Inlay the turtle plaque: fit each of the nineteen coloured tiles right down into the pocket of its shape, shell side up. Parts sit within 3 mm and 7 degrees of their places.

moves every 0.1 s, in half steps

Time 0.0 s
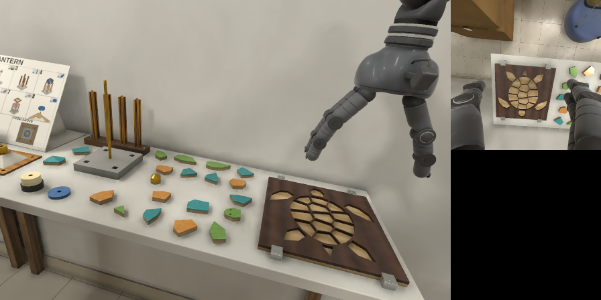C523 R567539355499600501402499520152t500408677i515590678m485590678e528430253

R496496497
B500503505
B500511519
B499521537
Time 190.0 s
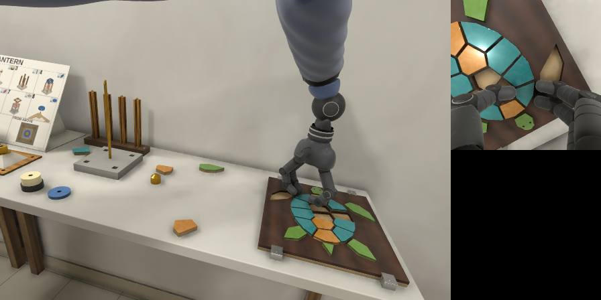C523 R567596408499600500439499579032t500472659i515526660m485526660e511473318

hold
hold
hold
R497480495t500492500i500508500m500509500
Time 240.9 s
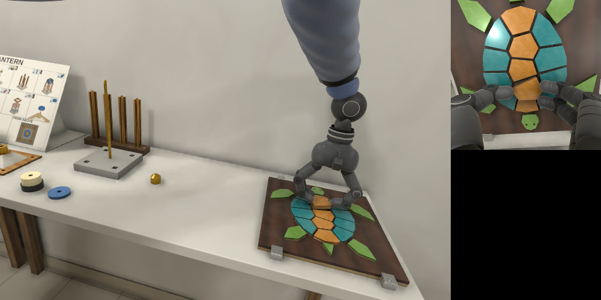C523 R578593401500600496408502538043t500467659i515533660m485533660e510472321

R496498497502508508500
R496502497501514515500
R498506496501510511500
R498504496
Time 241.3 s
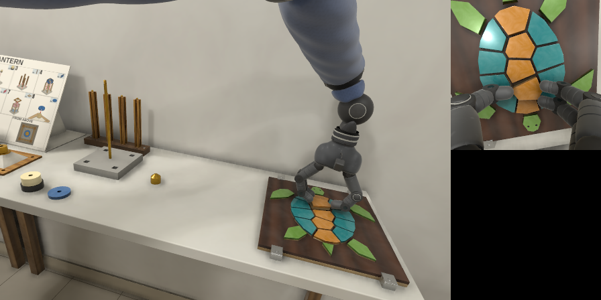C523 R578595401493600496410495544043t500467659i515533660m485533660e509474325

R495502494
R495502494500500500500
R496502495
hold
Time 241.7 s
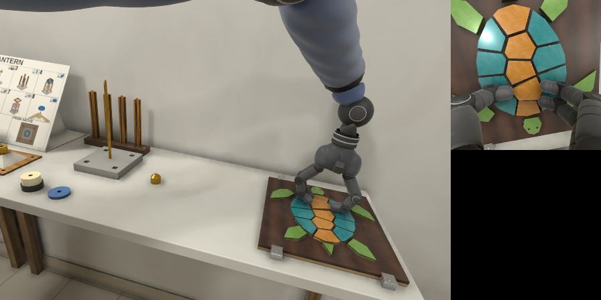C523 R578596400493600497410495544043t500467658i515533661m485533660e509474325

hold
R496496497
R496492497
R496488497
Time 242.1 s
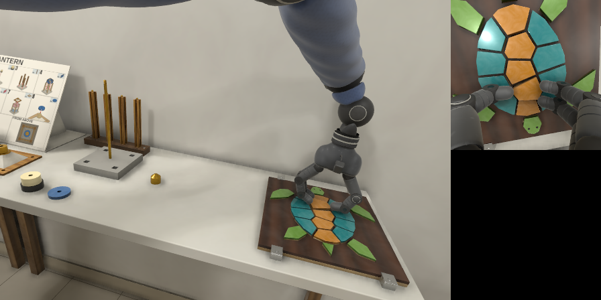C523 R578595401493600497410495544043t500467659i515533661m485533660e509474325

R496486497
R497488495
hold
hold
hold
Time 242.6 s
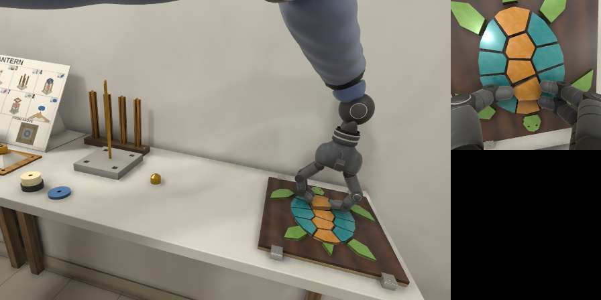C523 R578594400493600496410495544043t500467659i515533661m485533660e509473325

R496498495499504503500
R496500495497508504500
R496502495
R496502495
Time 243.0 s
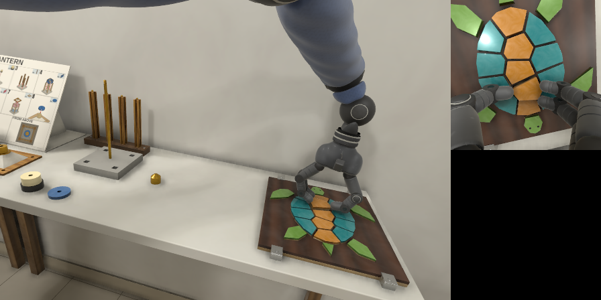C523 R577595400491599495412494547043t500467659i515533661m485533660e508474327

R497502495
R497502495
hold
hold
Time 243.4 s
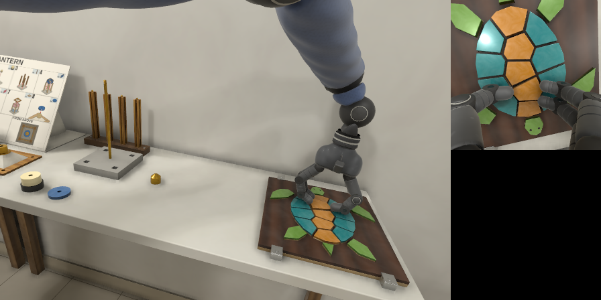C523 R578596400491600495412494547043t500467658i515533661m485533660e509475327

hold
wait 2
R496486495
R492472497501500497500
R476460501503500496500e506498481
